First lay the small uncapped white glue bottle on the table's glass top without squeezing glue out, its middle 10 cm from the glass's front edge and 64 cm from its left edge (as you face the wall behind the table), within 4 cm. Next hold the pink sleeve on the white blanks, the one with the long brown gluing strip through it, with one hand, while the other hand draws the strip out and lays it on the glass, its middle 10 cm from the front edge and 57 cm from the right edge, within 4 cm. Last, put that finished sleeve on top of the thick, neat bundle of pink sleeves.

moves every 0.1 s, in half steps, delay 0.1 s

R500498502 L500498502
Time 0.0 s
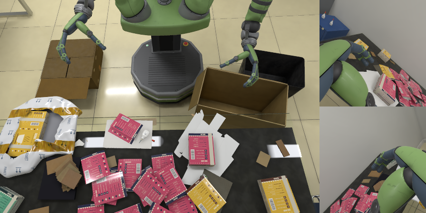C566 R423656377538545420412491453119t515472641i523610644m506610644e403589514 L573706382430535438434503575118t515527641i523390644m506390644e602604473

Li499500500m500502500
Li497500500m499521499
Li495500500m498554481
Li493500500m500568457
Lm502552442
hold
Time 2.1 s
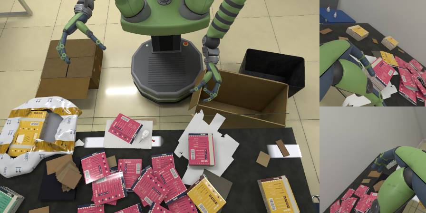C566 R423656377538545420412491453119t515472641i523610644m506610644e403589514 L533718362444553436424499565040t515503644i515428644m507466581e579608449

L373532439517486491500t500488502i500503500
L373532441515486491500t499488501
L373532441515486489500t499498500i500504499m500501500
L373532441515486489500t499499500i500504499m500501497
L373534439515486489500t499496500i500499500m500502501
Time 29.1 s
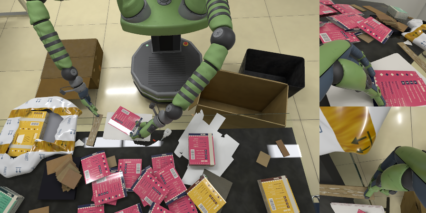C566 R403758358564525428477596514000t517538646i516551644m507534575e354652461 L455756338436570531542498591029t515491646i515427644m506467580e558680411

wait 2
Rt499507499i500493497m500500498
Rt500499500i500499500m500500499 L500508504
Ri500501500m500500499
Rt500499501i500502500m500500499
Rt499498501i500502500m500500499
Rt499497501i500503500
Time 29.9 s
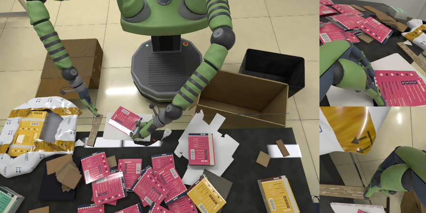C566 R403758358565525428477596514000t517536646i516553644m506533576e354652461 L455756338436570531542498591029t515491646i515427644m506467580e558680411

Rt499487501i500507500m500500501
Rt498485500i500505499m500500503 Li499501501
Rt498489500i499502500
Rt498496500m501501502
Rt498499500i499499500m500501502
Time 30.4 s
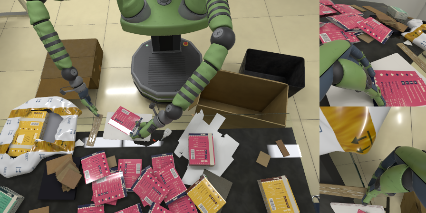C566 R403758358565525428477596514006t517525647i516559644m506532579e354652461 L455756338436570531542498591029t515491646i515427644m506467580e558680411

Li499500500
hold
Rt499499499m500502502 Lt496500499
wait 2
R503498518t499498499m500501502 Li499500499
R508496531
R513488537 Lt495499499
R514478527
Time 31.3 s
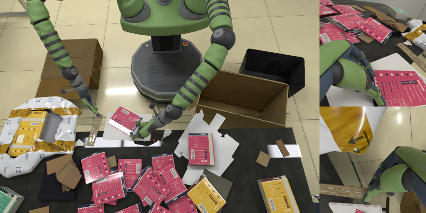C566 R404758360565525428477596514004t516527646i515558644m506533580e354651462 L455756338436570531542498591029t515491646i515427643m506467580e558680411

R513478507
R507484489
R502492476
R500496472
R500498472 Li500502501
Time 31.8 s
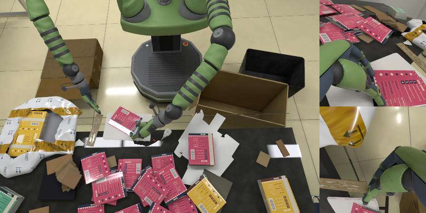C566 R405755361564525428477596514004t516527646i515558644m506533580e355648462 L455756338436570531542498591029t515491646i515427643m506467580e558680411

R500498476m500501502
R501498484
hold
R502496496500500500500 Lt496500499
hold
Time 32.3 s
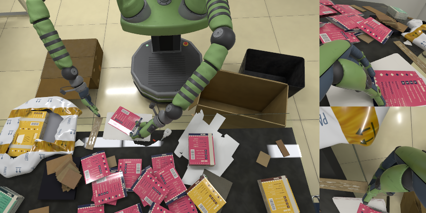C566 R405755357565525428477596514004t516527646i515558644m506533581e356649460 L455756338436570531542498591029t515491646i515427644m506467580e558680411

hold
Rt499496498
R505498510 L500498506
R508498529 L501478508
R526500556498498496500t499490498i501503500 L507448512500498500500t496506499i500496500
R548504581497496492500t499489499i500504500 L519412517500496500500t496514497i500489499
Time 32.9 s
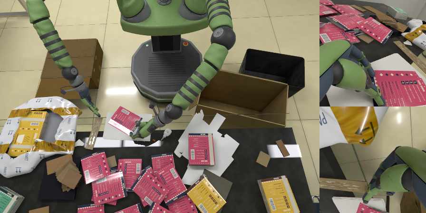C566 R406755358565526428477596514002t517530646i515558644m506533581e356649460 L455755338436571531542498591028t514490646i515428644m506466580e559679411

R575508591497496488500 L546402523500490502500t500514498i500487500
R592514586495494486500 L580416528500482502500t501510499i500491500
R588514560495494484500 L611440534500474502500
R566512525495494484500 L625454537498470502500t501501500
R538506499497496486500 L629460541500470502500
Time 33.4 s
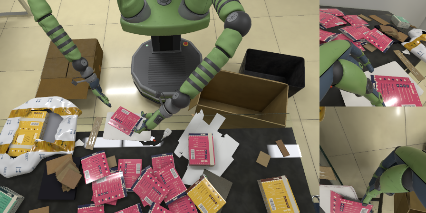C566 R419757374569519430484598511009t517524647i515562644m506533582e352651465 L466740342433570525534499594048t514504644i515415644m507467581e572661415

L631460541500470502500
L631462541500470502500
L631462541500470502500
L631462541500470502500
L631462539498470502500
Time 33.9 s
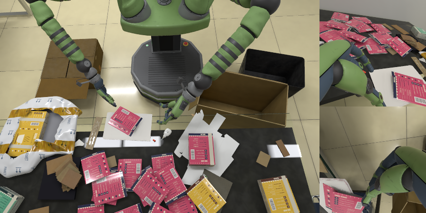C566 R424758374571514431490599510009t517524647i515562644m506533582e350657466 L492732349428569509512500599048t515504644i515415644m507467581e595646428

L631462539498468502500
L629462539500468502500
L629462539500468502500
L629462539500470502500
L629464539500470502500
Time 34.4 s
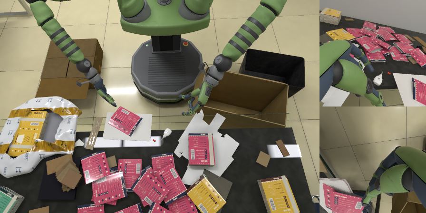C566 R424758374571514431490599510009t517524647i515562644m506533582e350657466 L519724356427568492489500599048t515504644i515415644m507467581e611635445

L629464539500470502500
L627462541498470502500
L627462539498468502500
L627462539498468502500
L627462539500468502500
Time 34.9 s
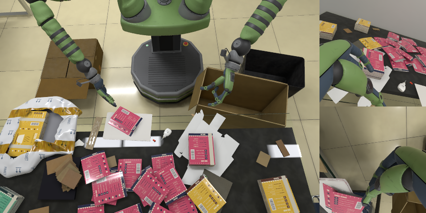C566 R424758374571514431490599510009t517524647i515562644m506533582e350657466 L545716363430567475467501594048t515504644i515415644m507467581e622626465

L627464539500470502500
L625464539500470502500
L627464539498470502500
L625462539498468502500
L623462539498468502500
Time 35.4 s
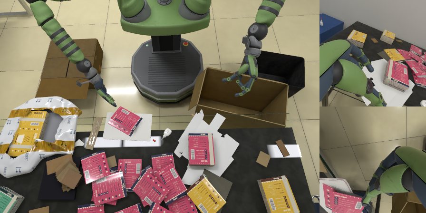C566 R424758374571514431490599510009t517524647i515562644m506533582e350657466 L572709370436566460447500585048t515504644i515415644m507467581e625618485

L619464538500470502500
L605468533500474502500
L584476526500480502500
L557482518498486502500
hold
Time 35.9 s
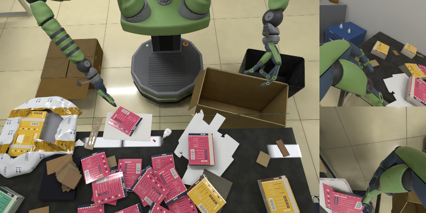C566 R424758374571514431490599510009t517524647i515562644m506533582e350657466 L595702376445565448431500572048t515504644i515415644m507467581e622611500

hold
hold
hold
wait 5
R509498491
R521498482
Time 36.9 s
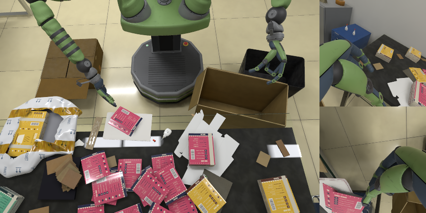C566 R424758374571514431490599510009t517524647i515562644m506533582e350657466 L599701377446564445429500570048t515504644i515415644m507467581e622611502

R532498472
R536500469
R534498470t499495498
R530498474
R521498482
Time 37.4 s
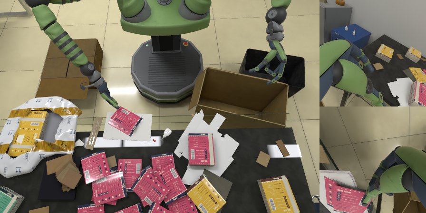C566 R430758368571514431490599510008t517525647i515562644m506533582e354657459 L599701377446564445429500570048t515504644i515415644m507467581e622611502

hold
hold
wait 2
Rt498501498i500499500
Rt499505498i500495500
Rt499505498
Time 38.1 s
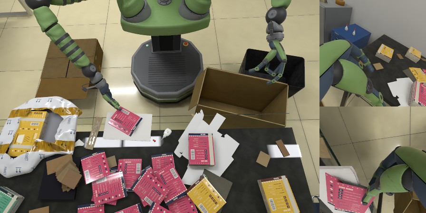C566 R433758366571514431490599510006t517527646i515562644m506533582e356657456 L599701377446564445429500570048t515504644i515415644m507467581e622611502

Rt499505498i500495500
Rt498505498i500494500
Rt498505499i500494500
Rt498502499i500494500m500500499
Ri500493499
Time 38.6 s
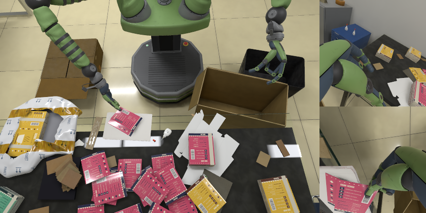C566 R433758366571514431490599510000t517540645i515556645m506534582e356657456 L599701377446564445429500570048t515504644i515415644m507467581e622611502

Rt499500500i500495499
Rt499505499i501493497m500499498
Rt499510499i501489495m501500496
Rt500515498i502485494
Rm500500496
R500492502i502485494m500500496
R502472504m500500496
R508444503m500500496
R516412505m500500496
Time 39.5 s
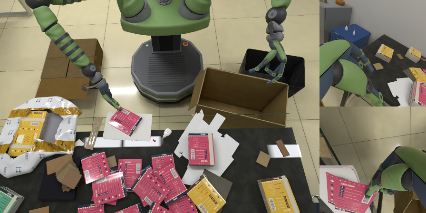C566 R433757366571514431490599510000t516540645i515555645m507534578e356656456 L599701377446564445429500570048t515504644i515415644m507467581e622611502

R532392502500504500500m500500496
R558390492498510500500m500500496
R585400480498516500500m500500496
R608420470500522500500m500500496
R622436463500528500500m500500496e627420431
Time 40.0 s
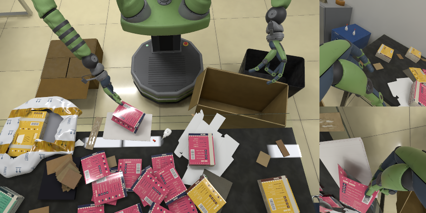C566 R440738365567514427490599510000t516540645i515555645m506534576e365637456 L599701377446564445429500570048t515504644i515415644m507467581e622611502

R630448461500532500500e635438428 L500498502
R632460463500534500500m501500496
R636468462500534502500
R638476462500536502500m501500496
R642486462500538500500m500500496
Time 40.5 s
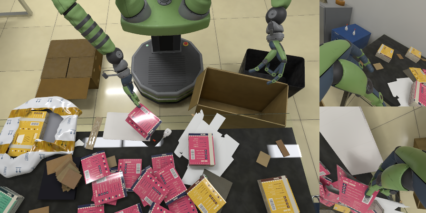C566 R466727356551514415493599512000t516540645i515555645m507533574e393624442 L599701377446564445429500570048t515504644i515415644m507467581e622611503

R644494462500540500500
R644500464500540500500m500500496
R644502464500540500500
R642504464500540500500m500500496
R644506464500540500500
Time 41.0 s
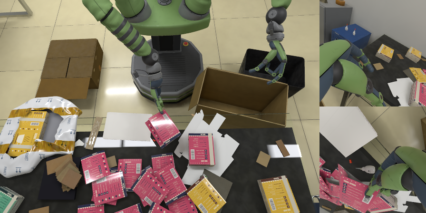C566 R494726347526513404496599513000t516540645i515555645m506533572e426625429 L599701377446564445429500570048t515504644i515415644m507467581e622611503

R644506464500540500500
R644506464500540500500m501501497
R644504464500540500500m501501497
R640504464500538500500
R630504467500534498500
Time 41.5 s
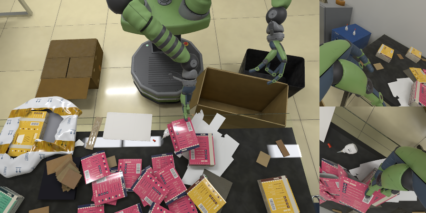C566 R522727338498513401499599513000t516540645i515555645m507533570e459638424 L599701377446564445429500570048t515504644i515415644m507467581e622611503

R616504468500532498500m500501497
R596502473500528498500
R579500478500522500500
R549498486500514500500
R524498494
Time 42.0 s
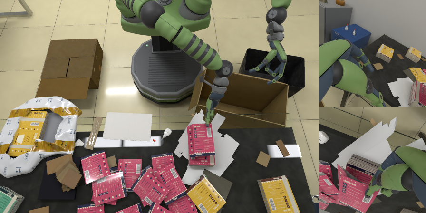C566 R544729332476514404503599514000t516540645i515555645m506534570e486659426 L599701377446564445429500570048t515504644i515415644m507467581e622610503

hold
hold
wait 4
R496496500
hold
hold
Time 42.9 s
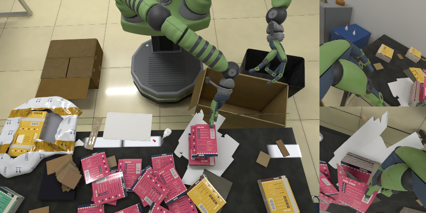C566 R548729331473514405503599514000t516540645i515555645m506534570e490664428 L599701377446564445429500570048t515504644i515415644m507467581e622611503

hold
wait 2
R498512502
R498530502498500498500
R498550504
R498558504
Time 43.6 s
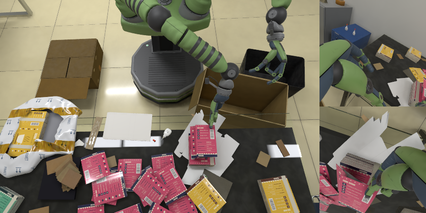C566 R547731331473514405504599513000t516540645i515555645m506534570e490665428 L599701377446564445429500570048t515504644i515415644m507467581e622611503

R498558504
R496554502
R498544502
R498532502
R498518502
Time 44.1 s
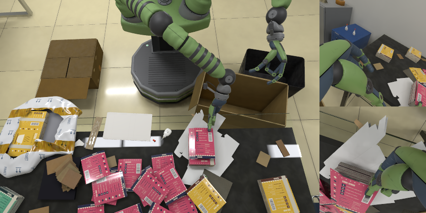C566 R547743331473514405504599513000t516540645i515555645m506534570e492672428 L599701377446564445429500570048t515504644i515415644m507467581e622611503

hold
hold
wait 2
R498498502500502500500t500511498i502486494m501501498
Rt499500500i501493496m500500503
Rt499488501i500500498m500500509
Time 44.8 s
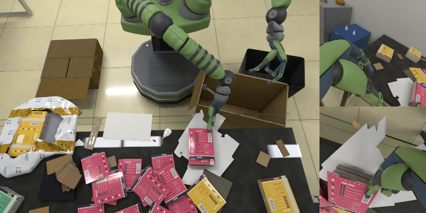C566 R547745331473514405504599513000t516540645i515555645m506534570e492674428 L599701377446564445429500570048t515504644i515415644m507467581e622611503

Rt499484502i500503499
Rt498483501i500504500
Rt498490500m500502505
Rt498496500m500501503
R498498502
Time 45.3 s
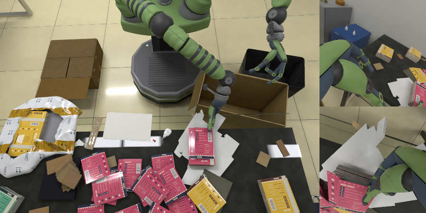C566 R547745331472514405504599513005t516525647i515558644m506532578e493674428 L599701377446564445429500570048t515504644i515415644m507467581e622611503

Rm500501502
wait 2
R497498520
R495496538
R479492548t499499499m500501502
R461486541
R447484518
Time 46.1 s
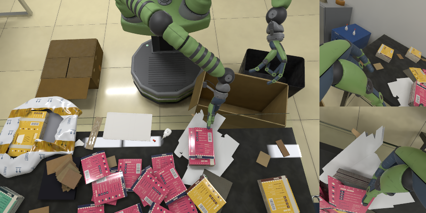C566 R547745336472514405504599513006t516525647i515558644m506532579e491670427 L599701377446564445429500570048t515504644i515415644m507467581e622611503

R445484494m500501502
R460488477
R478492470m500501502
R490496469
R496498472
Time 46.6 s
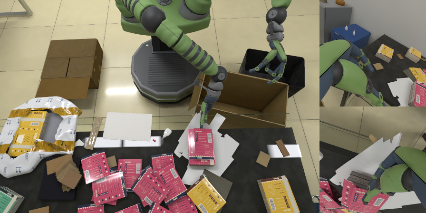C566 R538742335472514405504599513004t517527646i515559644m506533580e484663425 L599701377446564445429500570048t515504644i515415644m507467581e622611503

R497498482500498498500t498496500
hold
Rt498497500
R498496500500500500500m501501501
hold
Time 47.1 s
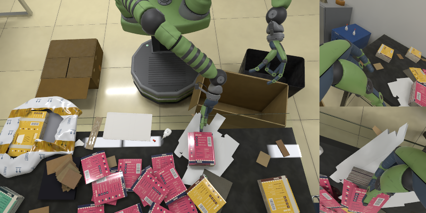C566 R538742331473514405504599513006t516525647i515559644m506533580e484665424 L599701377446564445429500570048t515504644i515415644m507467581e622611503

hold
hold
R499492520
R499484540t499496500i500502500
R490468563t499490500i500507500
